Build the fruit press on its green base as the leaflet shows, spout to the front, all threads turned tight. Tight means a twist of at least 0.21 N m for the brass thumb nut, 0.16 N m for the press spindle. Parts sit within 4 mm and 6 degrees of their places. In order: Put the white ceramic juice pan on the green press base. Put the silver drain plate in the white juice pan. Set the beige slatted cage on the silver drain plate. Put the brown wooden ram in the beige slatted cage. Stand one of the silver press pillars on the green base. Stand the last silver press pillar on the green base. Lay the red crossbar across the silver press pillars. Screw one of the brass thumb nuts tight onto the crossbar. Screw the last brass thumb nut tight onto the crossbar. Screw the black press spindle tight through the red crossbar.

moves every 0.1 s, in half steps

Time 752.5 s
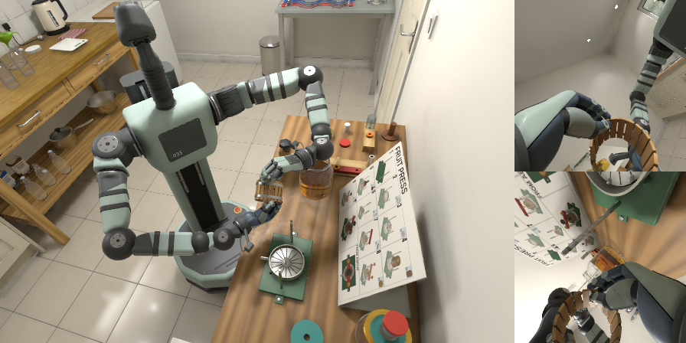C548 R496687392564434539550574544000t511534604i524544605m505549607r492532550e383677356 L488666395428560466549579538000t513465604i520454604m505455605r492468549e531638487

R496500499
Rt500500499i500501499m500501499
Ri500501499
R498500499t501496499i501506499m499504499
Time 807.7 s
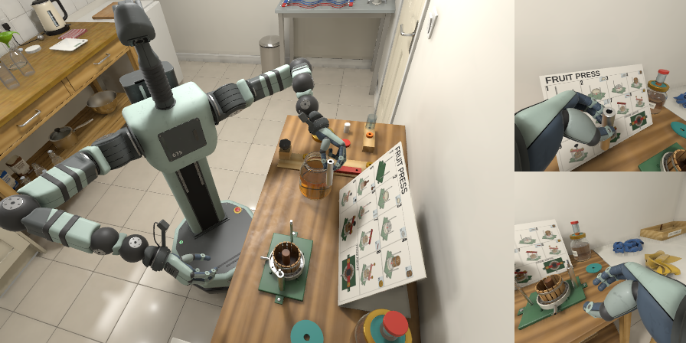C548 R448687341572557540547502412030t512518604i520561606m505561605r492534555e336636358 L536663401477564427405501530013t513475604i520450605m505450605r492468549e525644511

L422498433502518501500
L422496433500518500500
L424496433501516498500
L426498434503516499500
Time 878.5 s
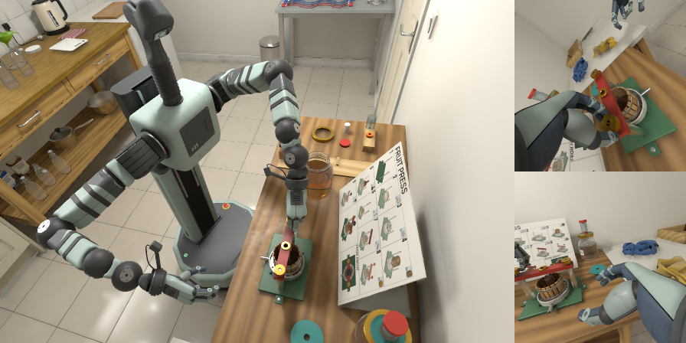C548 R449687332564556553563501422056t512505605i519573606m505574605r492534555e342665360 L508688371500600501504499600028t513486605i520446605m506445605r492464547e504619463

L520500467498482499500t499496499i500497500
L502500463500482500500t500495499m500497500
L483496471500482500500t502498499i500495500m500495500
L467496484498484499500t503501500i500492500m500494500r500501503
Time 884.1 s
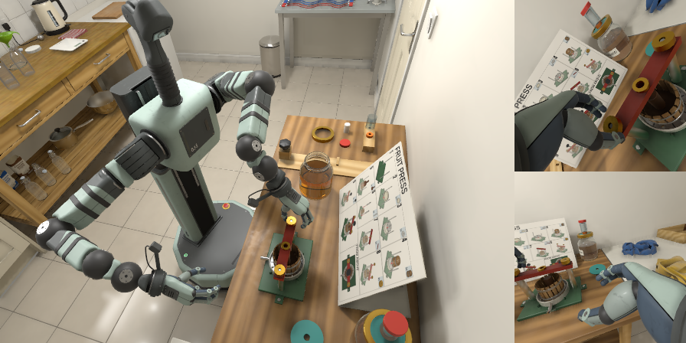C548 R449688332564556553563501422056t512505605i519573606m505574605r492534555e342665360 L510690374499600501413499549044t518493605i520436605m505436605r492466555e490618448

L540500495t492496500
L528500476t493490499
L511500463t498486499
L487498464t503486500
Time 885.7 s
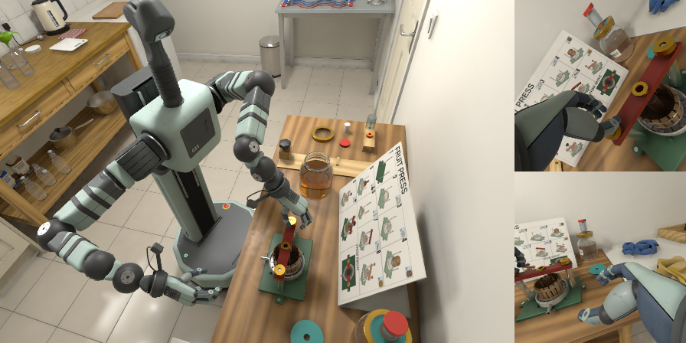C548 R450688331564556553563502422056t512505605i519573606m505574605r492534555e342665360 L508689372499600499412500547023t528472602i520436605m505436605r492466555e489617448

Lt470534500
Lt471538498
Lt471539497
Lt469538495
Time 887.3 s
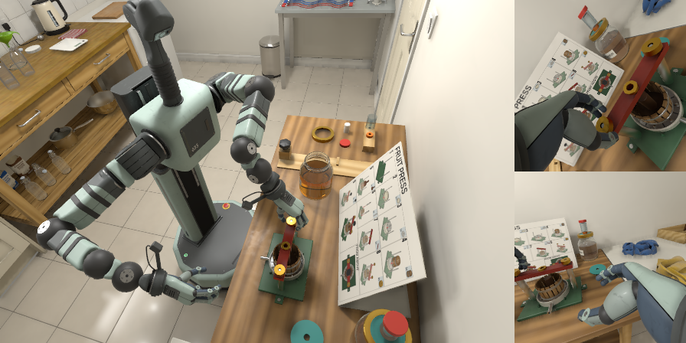C548 R449688331564556553563502422056t512505605i519573606m505574605r492534555e342665360 L505690373499600501413499549036t512485604i520436605m505436605r492466555e489621446

L501498515
L500498506
L501498503
hold
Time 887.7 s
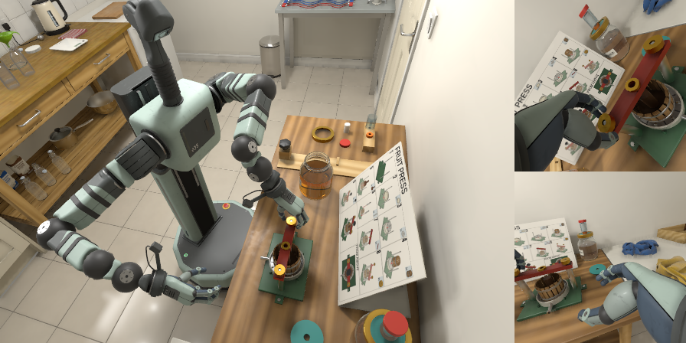C548 R449688331564556553563502422056t512505605i519573606m505574605r492534555e342665360 L506690373499600501413499549036t512485604i520436605m505436605r492466555e490620447

hold
Lt500501500
Lt500497500i500504500m500504500
Lt500496500i500505500m500505500
Lt500495500i500505500
Lt500496500i500505500m500505500
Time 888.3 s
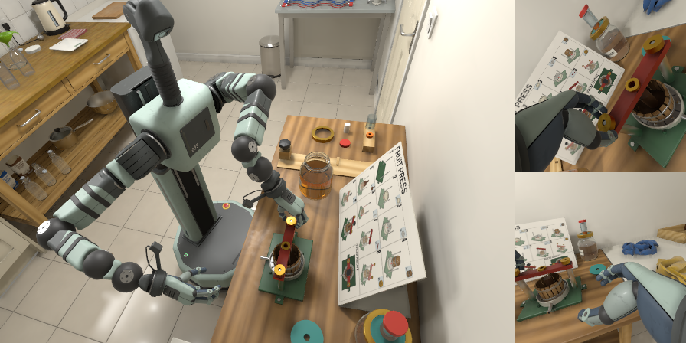C548 R449688331564556553563502422056t512505605i519573606m505574605r492534555e342665360 L506690373499600501413499549029t512482605i520440605m505440605r492466555e490620447

Lt500496500i500505500m500505500
Lt500501500i500505500m500505500
Li500505500m501500500
Lt501491498i499503499m500503499
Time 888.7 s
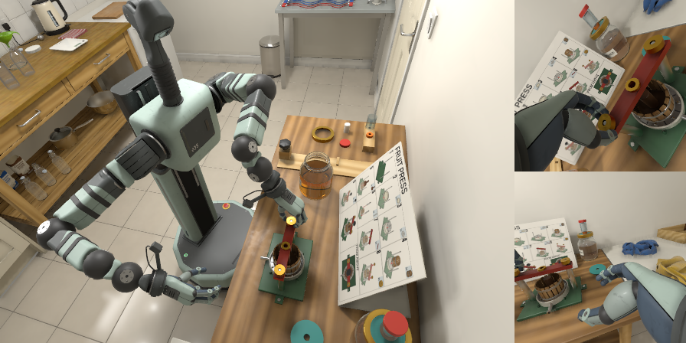C548 R449688331564556553563502422056t512505605i519573606m505574605r492534555e342665360 L506690373499600501413499549025t512482605i521445606m505444605r492466555e490620447

Lt502477493i498508497m500509496r500500498
Lt503469488i498512495m499513494
L499498504500508500500t502476492i498510496m499511495r500500497
L501498504500518500500i498511497
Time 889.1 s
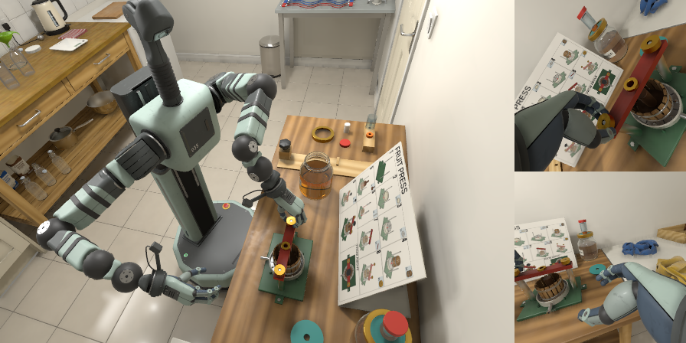C548 R449688331564556553563502422056t512505605i519573606m505574605r492534555e342665360 L505690373499600501415499553020t514478604i520445605m505444605r492466553e491620448

L501498504500530500500r500500498
L501498504500540500500t501476492i499512497m500512496r500500498
L501498503500544500500t500473490i499514495m500513495r500500498
L499498502500546500500t499470488i498516494m500514494r500500498
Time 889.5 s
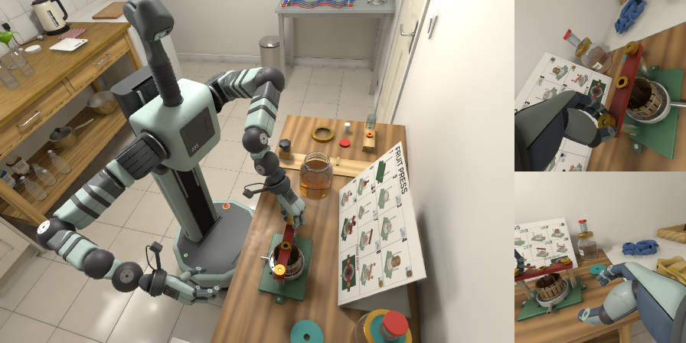C548 R449688332564556553563502422056t512505605i519573606m505574605r492534555e342665360 L506690374500600501434499575020t517478604i520445605m504446605r492466550e497619454

L499498502500546500500t498468487i498517494r500500498
L499498502500548500500t497469486r500499498
L499498502500548500500i498516494
L499498502500546500500
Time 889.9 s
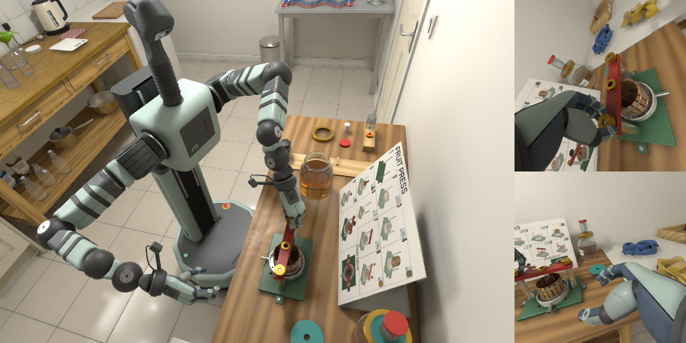C548 R449688332564556553563502422056t512505605i519573606m505574605r492534555e342665360 L505690374501600502464499593019t517478604i521445605m504446605r492465548e503619461

L499498502500546500500t496469486r500499499e522514521
L499498502499548502500
L499498502499540502500t493469487
L499498502498526499500
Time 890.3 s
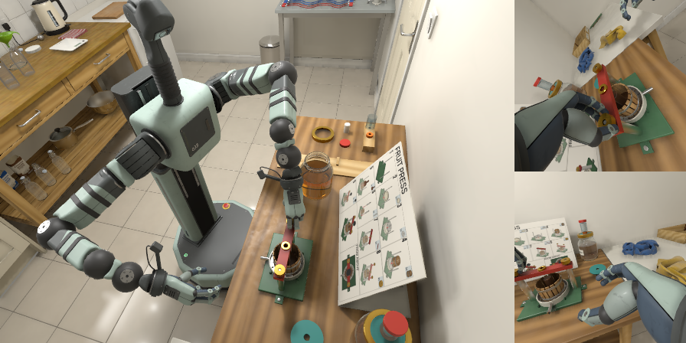C548 R449688331564556553563502422056t512505605i519573606m505574605r492534555e342665360 L506690374500600501493499600019t519478604i520445605m503447604r492465547e507621465

L499498502500520500500
L499498502500498500500t490469486m501512494r500499499
hold
hold
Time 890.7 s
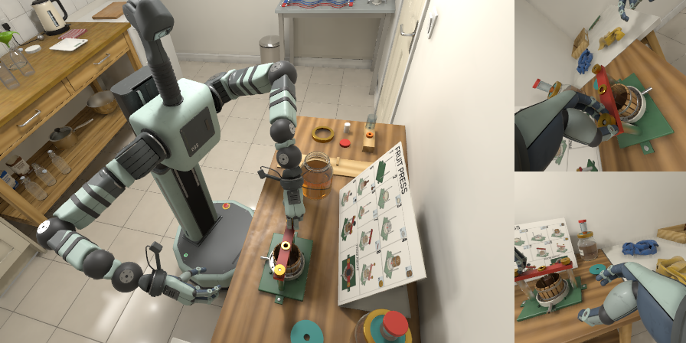C548 R449688331564556553563502422056t512505605i519573606m505574605r492534555e342665360 L505690374500600501493499600019t518478604i520445605m504446605r492464547e507621465

L499498502t490469486
hold
Rt500498500i500502500m500502500 Lt493475491i498512496m501510496
Rt500495500i500506500m500505500 L499496502t496492498i499504499m501503499
Rt500494500i500507500m500506500 Lt500501500i500499500m499500500
Rt500495500 Lm500499500
R501498504 L499496504t499500500i500499500
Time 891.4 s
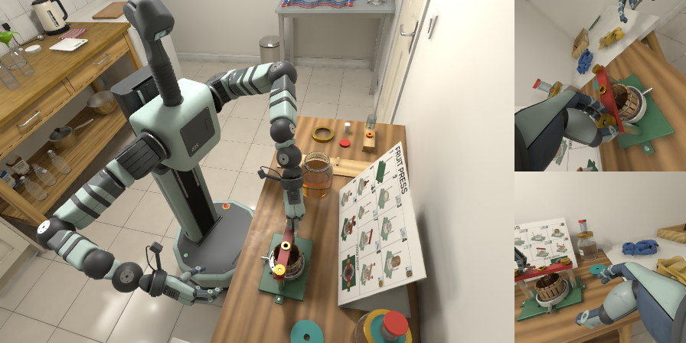C548 R449688331564556553563502422067t512500605i520580606m505579605r492534555e342665360 L506690373500600501493499600023t520480605i520444605m503445605r492464547e507621465

R503498516497496501500 Lt499500500i500499500m500499500
R510498531494492500500 L499496504t499502500i500497500m500497500
R521498554487484500500 L499486504t497506500i500494500m500493500r500501502
R531498576483478500500 L501474509499498502500t495509500i500491500m501489500r500502505
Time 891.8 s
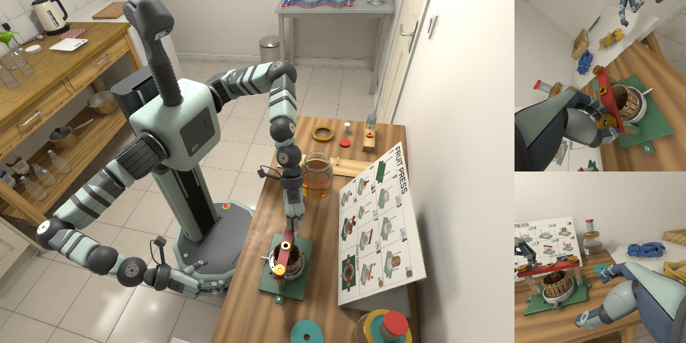C548 R451688338560559554568498427069t512498605i520580606m505580605r492534555e342665359 L505688373501600501493499600029t518483605i520440605m504442605r492464547e507620465

R538500592480474502500 L506460532496494505500t495506500m501492500r500502506
R542500599480470502500 L510452556492488510500i500496500m501496500r500502505
R542498604478470501500 L517456580490482516500t498500500i500499500r500501504
R542498604478470501500 L521468596487480519500r500500503
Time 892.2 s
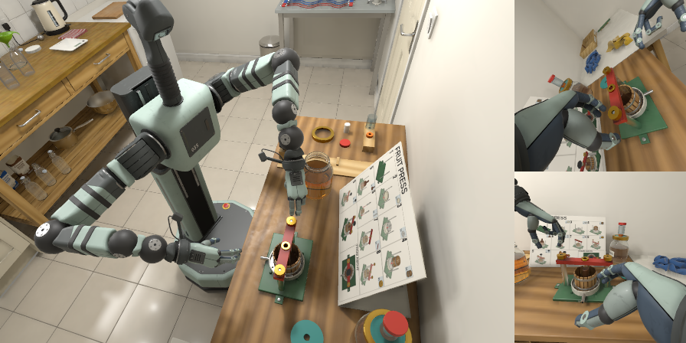C548 R460688358548568556582489444069t512498605i520580606m505580605r492534555e347660354 L508679384493600496485503599042t514488605i520434605m505434605r492467553e512616479

R543498602478470501500 L521476603486478521500t499499500e536516621
R543500602478470501500 L523482605486478521500e527526622
R541500601478470501500 L523490605486478521500e516530624
R541500601478470501500 L521494605486478521500e504534622
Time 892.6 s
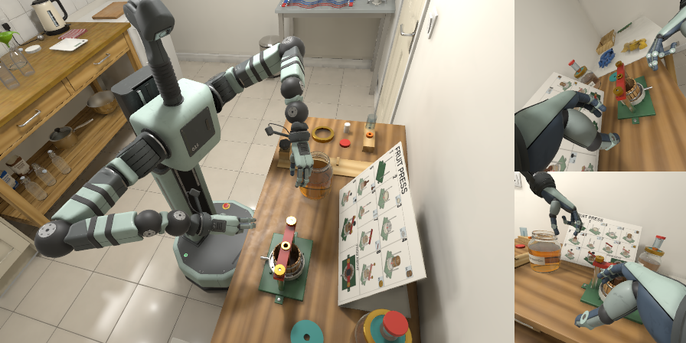C548 R468689377536576554591483463069t512498605i520580606m505580605r492534555e362647345 L512675403482597485469509595041t513488605i520434605m505434605r492466555e518621507

R540498603478470501500 L521498605487478519500e493540623
R542498606478470501500 L522500607487478519500e481546622
R542500604479470499500 L522500607486478521500e467550618
R542500604478470501500 L522500607486478521500e456556614
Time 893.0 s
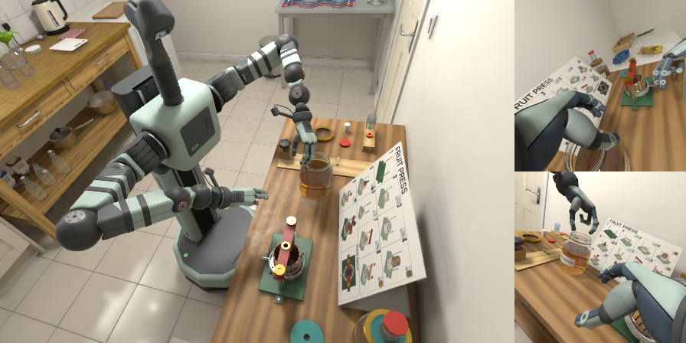C548 R478690402522586546598480492069t512498605i520580606m505580605r492534555e389631341 L517675428470590469450513586041t513488605i520434605m505434605r492466555e513631534

R540500603478470501500 L521500605486478521500
R538500602478470501500 L520502607488478521500
R538500604478470501500 L520504607489478519500
R538500604478470501500 L519504604487478519500
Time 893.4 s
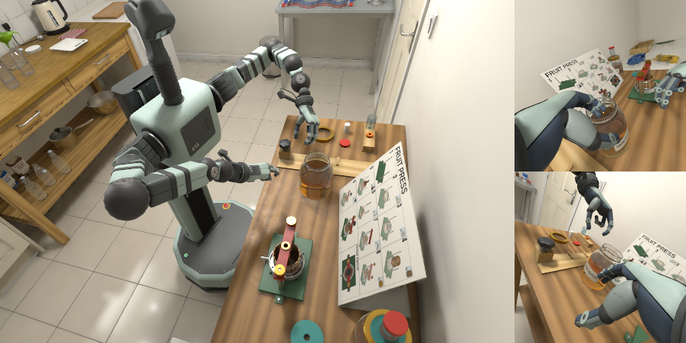C548 R487690424512593535597482517069t512498605i520580606m505580605r492534555e420617352 L522675451463581455434512574041t513488605i520434605m505434605r492466555e499644557

R538500602480470502500 L518510601486478521500
R538500602478470501500e593476592 L518518601486478521500
R537500600479470499500e581484596 L518524600486476521500
R537502602479470499500e572486603 L517528597487478519500
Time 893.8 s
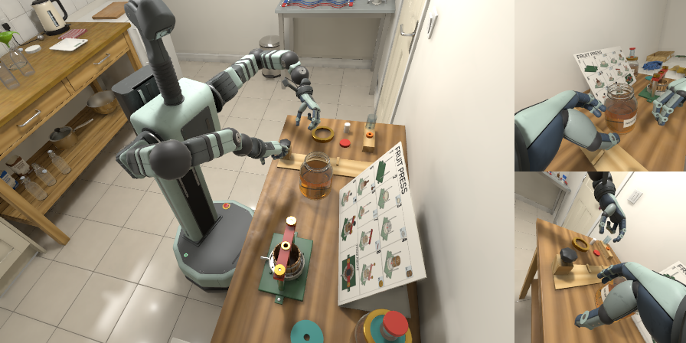C548 R496691446504598522590487541069t512498605i520580606m505580605r492534555e441611372 L527679473461570440421508560041t513488605i520434605m505434605r492466555e481658568

R537502602478470501500e562490608 L514530587488480517500
R535502601478470501500 L512530576490482516500
R533502594481472500500 L508524556494486513500
R531504583483476500500 L505516535495492509500
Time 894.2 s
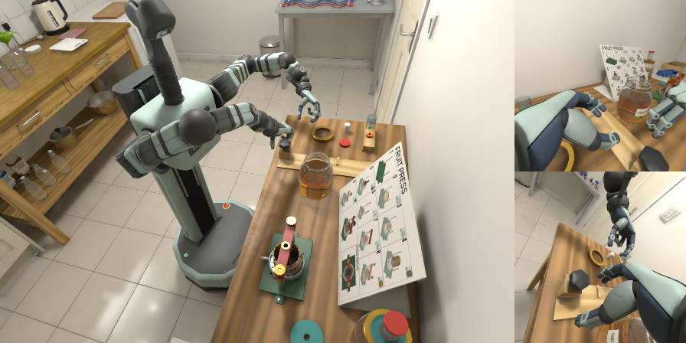C548 R504691467500600506579496562069t512498605i520580606m505580605r492534555e452610396 L530685490462560430413502549041t513488605i520434605m505434605r492466555e469665572

R522510558487482500500 L503510522496494505500
R513516536494488500500e520526539 L501506515497496503500
R504518518496494499500e520532515 L499504508499498502500
R500516506e513524505 L499502504
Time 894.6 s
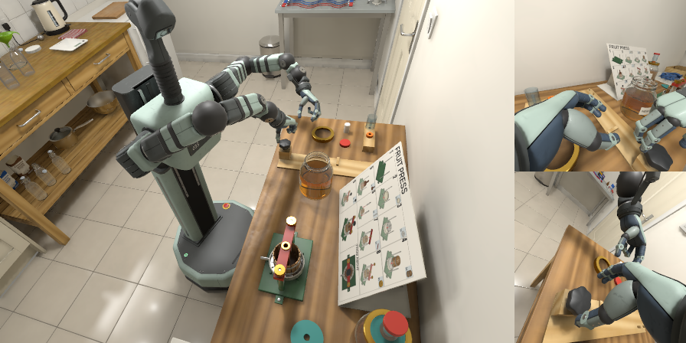C548 R508695477499600499572501569069t512498605i520580606m505580605r492534555e457614406 L531687494462557427411500546041t513488605i520434605m505434605r492466555e466666572

R499510502 L497500503500498500500
R498506499 L497498503
R498504499 L497498501
R498502499500498500500
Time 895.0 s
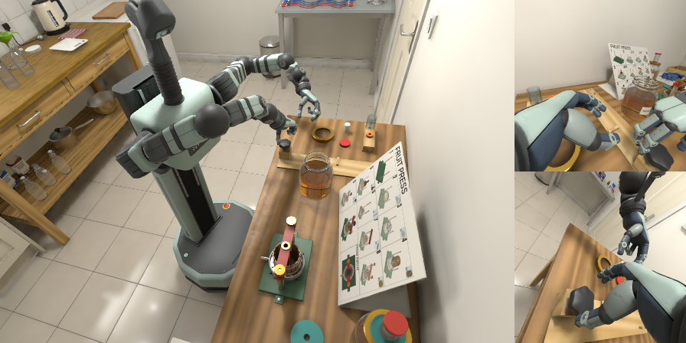C548 R508697477499600499572501569069t512498605i520580606m505580605r492534555e458616407 L531687494463557427411500545041t513488605i520434605m505434605r492466555e466666572

hold
hold
hold
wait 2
R497498497 L496498499
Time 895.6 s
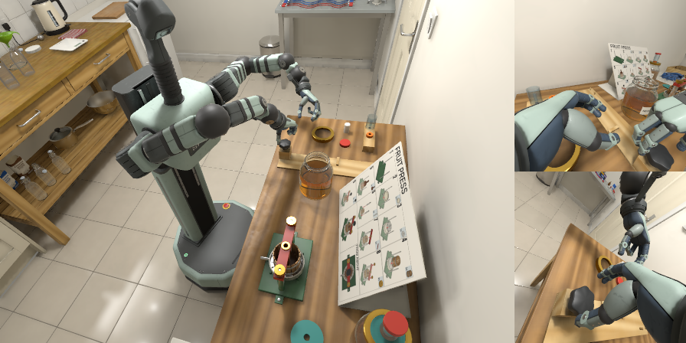C548 R508697477499600499571501570069t512498605i520580606m505580605r492534555e458616407 L531687494463557427411500545041t513488605i520434605m505434605r492466555e466666572

R495498496 L495498496
hold
hold
hold
R493506495502502501500t500503500i500498500m500497500
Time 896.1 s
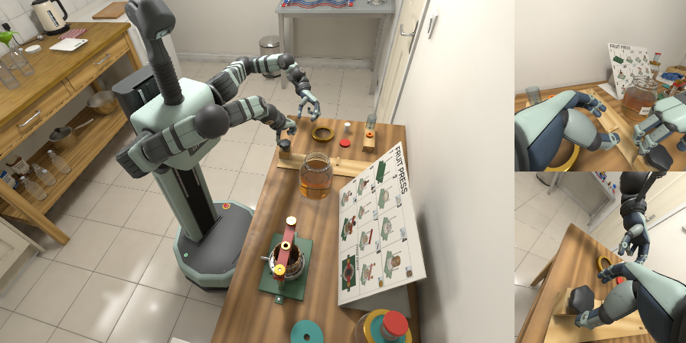C548 R508697477499600499571501570069t512498605i520580606m505580605r492534555e458616406 L531687494463557427411500545041t513488605i520434605m505434605r492466555e466666572

R488514492t500504500i500497500m500495500
R490520492t500504500i500497500
R494522498t500504500i500497500m500495500
R496522501t500504500i500497500m500495500
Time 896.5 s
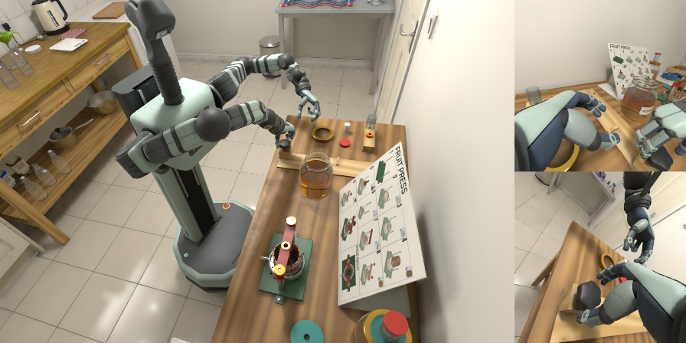C548 R506701476499600500572501569060t513503605i519577606m505575605r492534555e458618405 L531687494463557427411500545041t513488605i520434605m505434605r492466555e466666572

R498516499501500498500t500504500i500497500m500495500
R498508499t500504500i500497500m500495500
Rt500504500i501497500m500495500
Rt500504500i501497500m500495500
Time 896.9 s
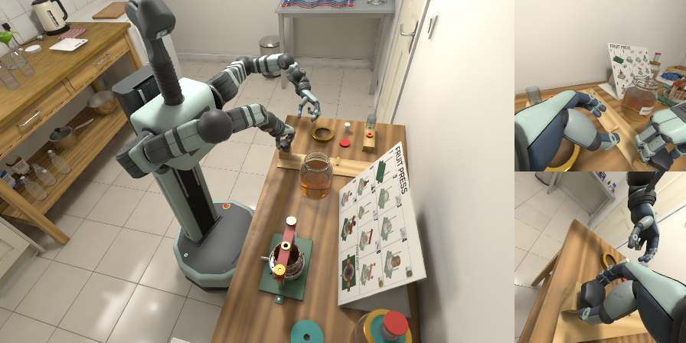C548 R507704476499600500572500569051t513507605i520573606m505569605r492534555e459619405 L531687494463557427411500545041t513488605i520434605m505434605r492466555e466666572

Rt500504500i500496500m500495500
Rt500504500i500496500m501500500
Rt500499500i500496500
Ri500496500
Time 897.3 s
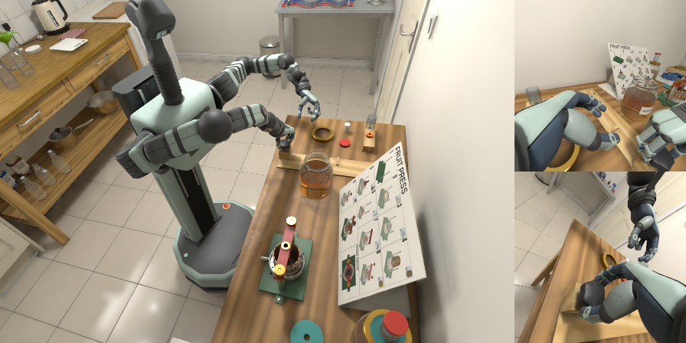C548 R507704476499600500572500569046t513509605i520569606m506568606r492534555e459619405 L531687494463557427411500545041t513488605i520434605m505434605r492466555e466666572

R496496499i500495500
R498486499i500495500
R498472499t500501500i500499500m499499500
R496452499t501509499i499497499m499495499r500500499
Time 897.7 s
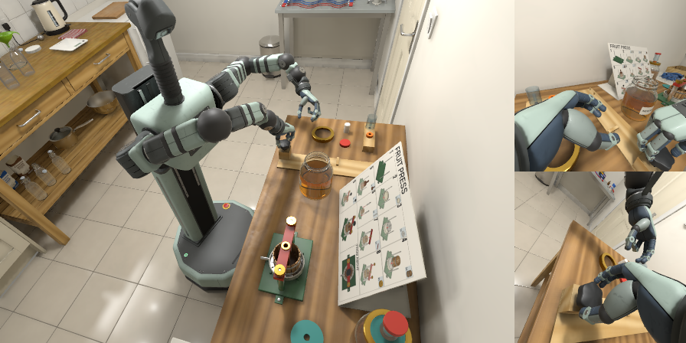C548 R507701476499600500572500569045t512508605i520564606m506567606r492534555e458618405 L531687494463557427411500545041t513488605i520434605m505434605r492466555e466666572

R495434496t501518498i499493499m499491498r500500498
R496424482500504500500t501523496i499489498m500488497r500500497
R496420463500508500500t499498500i500499500m500499500r500500501e471460469
R493418447500510500500t499494502i501499501m500500502e466462458
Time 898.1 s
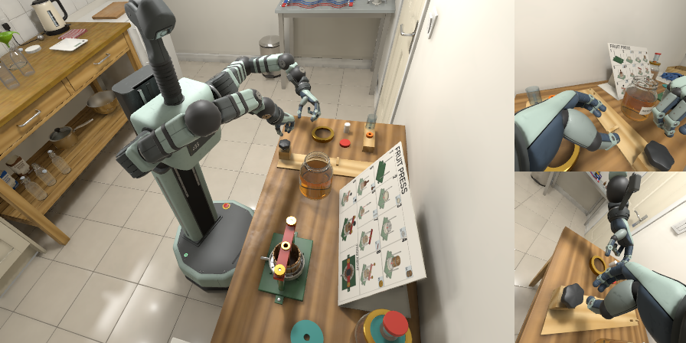C548 R506685472500600500574500567018t513526602i519556604m505557603r492534553e453609401 L531687494463557427411500545041t513488605i520434605m505434605r492466555e466666572

R494418439500512500500t499495502i501498501m500498502
R494420432500514500500t500502501m500496501
R493426428500514500500t500506500i500494500m500495500
R492436419500514500500t500506500i500495500m500495500
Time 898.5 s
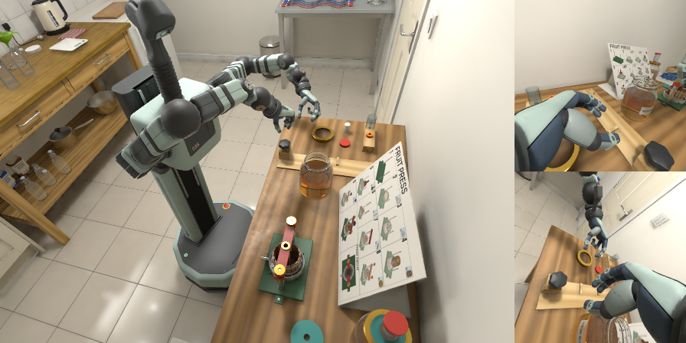C548 R506668457500600500580500559021t513522605i520554605m505556605r492534555e442600390 L531687494463557427411500545041t513488605i520434605m505434605r492466555e466667572

R493448411499514502500t500505500i500495500m500495500
R493462404499514502500t500505500i500494500m500495500
R492476400500514500500t500505500i500494500m500494500
R493490398500512500500t500505500i500494500m500494500e461508442
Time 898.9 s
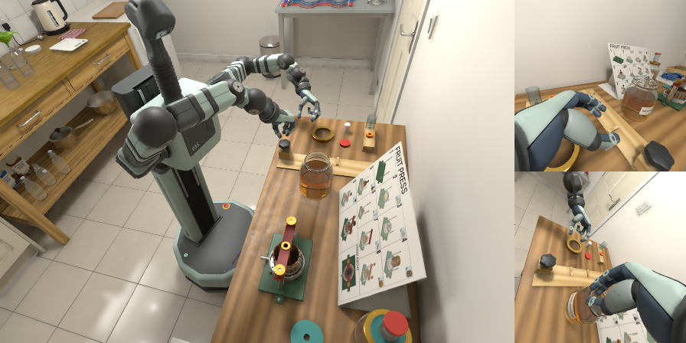C548 R505660437499600500586500550008t513528605i520548606m505549606r492534555e431597379 L531687494463557427411500545041t513488605i520434605m505434605r492466555e466667572

R494496396500512500500t500505500i500494500m500494500e465514443
R492500396500514500500t500505500m500494500
R492498396500514500500t500506500
R492498396498512499500t500504499i499497499m500498499
